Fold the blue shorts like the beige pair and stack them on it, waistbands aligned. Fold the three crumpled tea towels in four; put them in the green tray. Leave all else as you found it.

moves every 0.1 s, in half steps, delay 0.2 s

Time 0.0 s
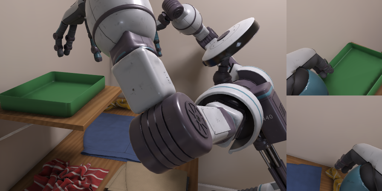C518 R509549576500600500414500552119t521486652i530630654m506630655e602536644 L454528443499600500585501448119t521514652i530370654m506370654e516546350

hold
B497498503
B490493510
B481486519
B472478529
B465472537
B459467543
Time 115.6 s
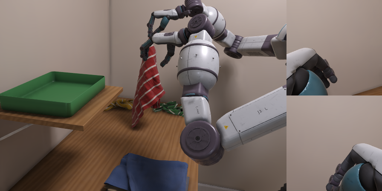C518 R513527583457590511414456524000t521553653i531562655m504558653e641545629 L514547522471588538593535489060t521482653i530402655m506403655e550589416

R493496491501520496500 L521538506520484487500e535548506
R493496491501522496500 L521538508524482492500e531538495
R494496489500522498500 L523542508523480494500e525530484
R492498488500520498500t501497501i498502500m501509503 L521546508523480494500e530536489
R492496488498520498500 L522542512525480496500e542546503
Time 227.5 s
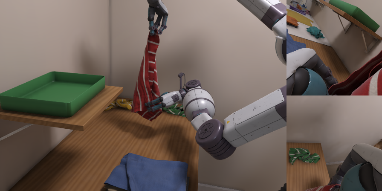C518 R516523567487598489579517559000t521548654i530563655m506561654e607456591 L512614553418547532536500593001t521455653i530434655m506434654e572605452

L500500502t500495500m500503500
Lt500494500
Lt501493498i500505498m500503499
L502500502t501487496i499510497m501505498
Lt502482494i499513495m501506497
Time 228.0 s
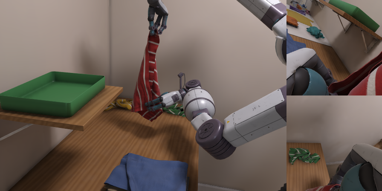C518 R516523567487598489579517559000t521548654i530563655m506561654e607456591 L512614554418547531536500593000t521453654i530436655m506438655e572605452

hold
hold
L500500502
hold
L502500502
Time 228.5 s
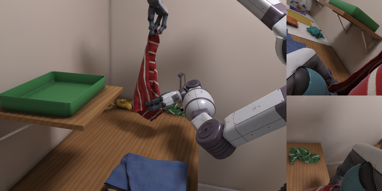C518 R516523567487598489579517559000t521548654i530563655m506561654e607456591 L513614554418547531536500593000t521452654i531437655m506439655e573605453

hold
hold
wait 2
R502498502502496500500 L500498498500502500500
R503498507502492500500 L501494494498504500500
R505496509502490502500 L500492488494504499500
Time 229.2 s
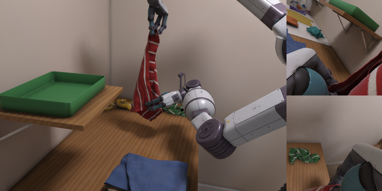C518 R516523567487598489579517559000t521548654i530563655m506561654e607456591 L513614554418547532536500593000t521452654i531437655m506439655e573605453

R507494509504488503500 L499490484492506499500
R510494514506486501500 L501486482492508499500
R510494514506484501500 L501484480490508498500
R511496516506480501500 L500484476488510498500
R513496518506476501500 L500482476487512496500e484498465
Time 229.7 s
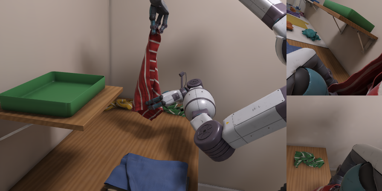C518 R518522570487599491571516568000t521548654i530563655m506561654e610455593 L513612551420550534541505591000t521452654i531437655m506439655e570604448

R512496522508474501500 L501478472487512496500e494508463
R514496523510472502500 L503474470484514497500e504516464
R516498523510470502500 L501472468484514497500e505516460
R518500523510470504500 L501472468484514497500e493504460
R516502525510470504500 L501470468482514497500
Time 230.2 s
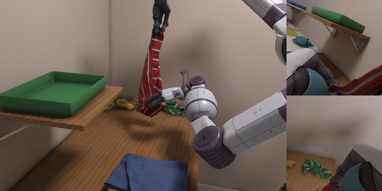C518 R520521575487599494555512582000t520548654i530563655m506561654e616455597 L513607544425556535550514585000t521452654i531437655m506439655e567605439

R516504525510468502500 L501472468482516497500
R514506523510468502500 L501472470482516497500
R514506523510470502500 L501472470482516497500
R517508521510470504500e539534543 L503470470482514497500
R517510521510468504500e537542545 L503472470482514497500
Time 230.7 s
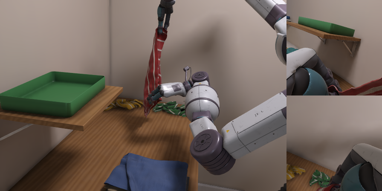C518 R525522582486599499529505596000t520548654i530563655m506561654e626456604 L514600536432564536562524574000t521452654i531437655m506439655e563603428

R516514523508468501500e537546545 L502474474482516497500
R515516521508468501500e537548543 L502472474484516497500
R515518519510470504500e540548541 L501472472485514495500
R515522517510470504500e540550539 L502476474483514495500
R515522517510468502500e542554540 L502472476482516497500
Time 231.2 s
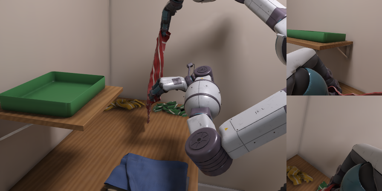C518 R529525588484599503497497600000t519548654i530562655m506561654e636466615 L515592528440572534574534559000t521452654i531437655m506439655e556597418

R515524519508468501500e542558538 L504476476482516497500
R515528519508470503500e543562536 L504478476483514495500
R513530516510470504500e545562534 L504478478483514495500
R514532514510468504500 L504476478482516497500
R514534514508468501500 L504478478482516497500
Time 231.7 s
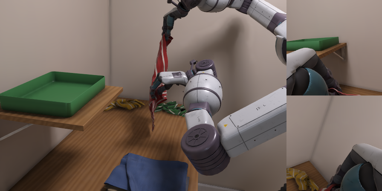C518 R533531592481598506469488594000t519548654i530562655m506561654e647481625 L516585521447579530582539542000t521452654i531437655m506439655e551590410

R514534513508468501500 L503478480483516495500e480466474
R514538511510468504500 L505480483483516495500
R514540511510468504500 L505482483483514495500
R514542513508468503500e556564518 L505482485483514495500
R514542513508470503500e556564516 L505482485482516497500
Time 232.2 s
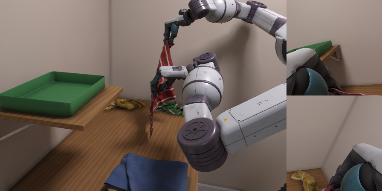C518 R536541595477597509443479580000t519548654i530562655m506561655e660494632 L518580516454585523588541523000t521452654i531437655m506439655e546582403

R514546511508470503500 L507484485482516497500e480454474
R513546506508468501500 L507484485485516495500e480450476
R513546506508468501500 L506482487485514495500
R511550506508468503500 L508486489483514495500
R511546506508470503500 L507484493485514495500
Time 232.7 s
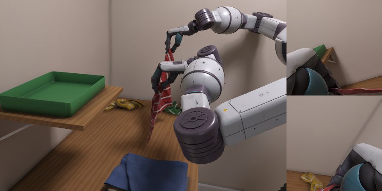C518 R540552598473596509424472558000t518548654i530561654m506561655e674509635 L520576511459590516591541504000t521452654i531437655m506439655e542572397

R511544504508472503500 L505486493485514495500
R510540502506476501500 L505488493486512498500
R508536501506478501500 L505490493488510498500
R506532501504480503500 L505490495490510496500
R506528501504484503500 L503492496490508496500
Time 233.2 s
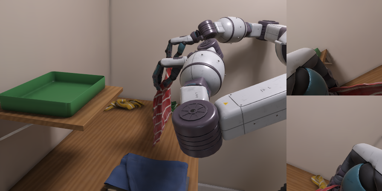C518 R542563599469595509412468536000t518548654i530561654m506562655e686519635 L522572509463593508592538488000t521452654i531437655m506439655e539566395

R506522501504486501500 L502494498492506499500
R504520501502488500500 L504496499494506499500
R502514500502492500500 L502496498496504499500
R502508500500496500500
R500502500 L500500500
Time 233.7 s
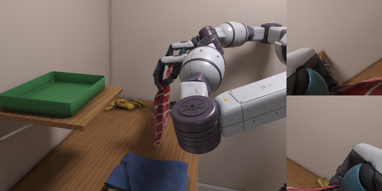C518 R543569599467594508409466523000t518548654i530561654m506562655e692523634 L523571508465594504592535480000t521452654i531437655m506439655e538562394

hold
hold
R500500500
hold
hold
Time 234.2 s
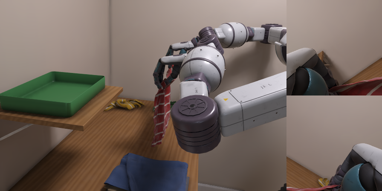C518 R544570599466594508409466521000t518548654i530561654m506562655e693524634 L523570508465594503592535479000t521452654i531437655m506439655e538562394

hold
hold
hold
hold
hold
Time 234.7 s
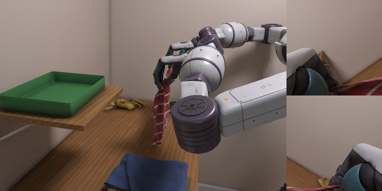C518 R544570599466594508409466521000t518548654i530561654m506562655e693523634 L523570508465594503592535479000t521452654i531437655m506439655e538562394

hold
hold
hold
hold
hold
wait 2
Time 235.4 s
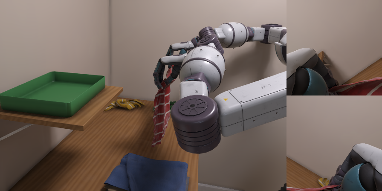C518 R544570599466594508409466521000t518548654i530561654m506562655e693523634 L523570508465594503592535479000t521452654i531437655m506439655e538562394

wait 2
R500504500 L500504500
R500510500 L500508500498502498500e501496496
R502514502500500498500 L500514500e501500496
R502516502 L500516502500500498500e502504498
R502522502499500496500 L502522502500500498500
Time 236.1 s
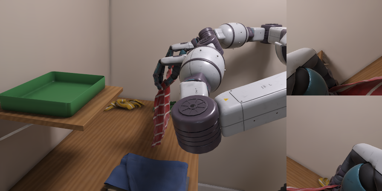C518 R544571599466594508409466521000t518548654i530561654m506562655e692523634 L523571508466594503592534478000t521452654i531437655m506439655e538562394

R500522502 L500520502498500498500
R500524502499500496500 L500524500499500496500
R500524502 L500526500499500494500
R498524502501498496500 L498526500499500494500
R494524501499498494500 L494524501499500496500
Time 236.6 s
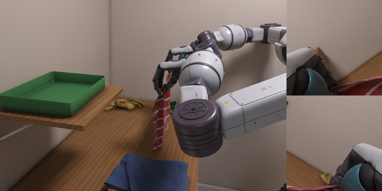C518 R544577599470595507408469522000t518548654i530561654m506562655e692523634 L523577508469595502593531478000t521452654i531437655m506439655e539564393

R485520504499500494500 L485520506499500496500
R476518508499502494500 L476518508499500494500
R467518513499500494500 L468516511499500494500e500496502
R461516514499500494500 L461516514499500496500e498494502
R459516513499500496500 L459516513499500496500e497496504
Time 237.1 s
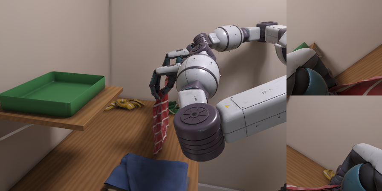C518 R541583600474596506406473522000t518548654i530561654m506562655e686521635 L520583509473596501594526478000t521452654i531437655m506439655e540567393

R463518512499500496500 L463520512499500496500
R468518511 L468518509501500496500
R470518509 L472518509
R474522508500500500500 L472522508
R474522508 L474524508
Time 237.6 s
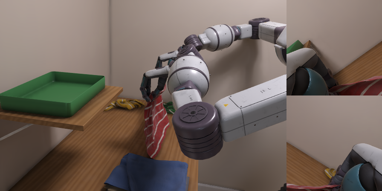C518 R531588604478597505405478522000t518548654i530561654m506562655e675517636 L510588513478598499595522478000t521452654i531437655m506439655e540567395

R474524508 L474524508
R472526508500500500500 L474524508
R472526509 L472526508500500500500e500500500
R474526508500500498500 L472526508
R474524508 L474524508
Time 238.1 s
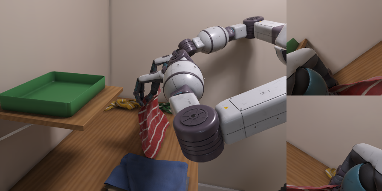C518 R524594606479598505405478522000t518548654i530561654m506562655e666515635 L503594515478598500595521478000t521452654i531437655m506439655e541569395

R475526506 L476526508
R474524508 L475526506500502498500
R474524508 L475526506
R474524508 L474524508
R473524506 L474526508
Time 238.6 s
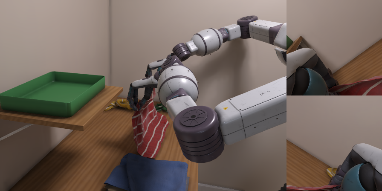C518 R517601608480598505405479522000t518548654i530561654m506562655e657515634 L496601517479598499595520477000t521452654i531437655m506439655e541570396

R473524506 L474524508502500502500
R474524508500500502500 L475524506e501502504
R475524506 L473524506
R474524508502500502500 L473522506502500502500
R473526506502500502500 L475528506
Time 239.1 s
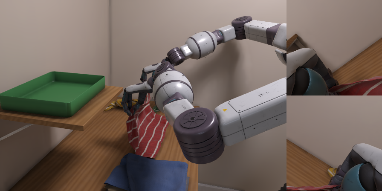C518 R510608610479598505405479522000t518548654i530561654m506562655e649517633 L489608519478598500595521477000t521452654i531437655m506439655e542572398

R473526506 L475526506500500502500
R475524506 L475524506
R475522506502500502500 L475524506502500502500
R477520506 L479522507502500502500
R479520503500500502500 L481518505e499500506
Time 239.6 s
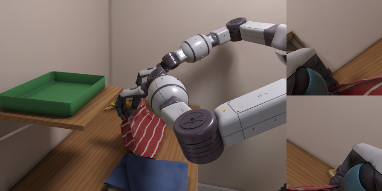C518 R503614611478597505405478522000t518548654i530561654m506562655e641519631 L482615520477597500595522477000t521452654i531437655m506439655e542574400

R483516503500500502500 L483516503500500502500
R485516504 L484514501
R485512504 L487514504
R488510502500500502500 L488510502502500502500
R491508503 L489508502
